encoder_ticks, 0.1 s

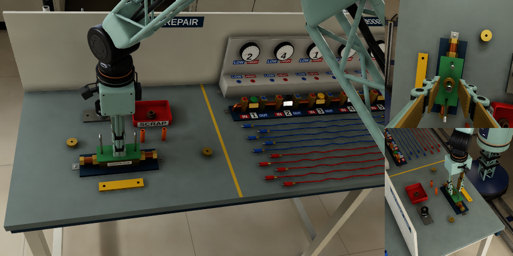R joints -39 49 91 0 41 -51, 702 536 94, 0 0 -100, 100 0 0, 43. Torso joints 157. Camera 5 567 876, 66 -23 -71, -21 -97 12
1609,2603,3078,2045,2510,1468,43,157

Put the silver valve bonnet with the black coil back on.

1610,2577,3064,2046,2550,1466,68,157
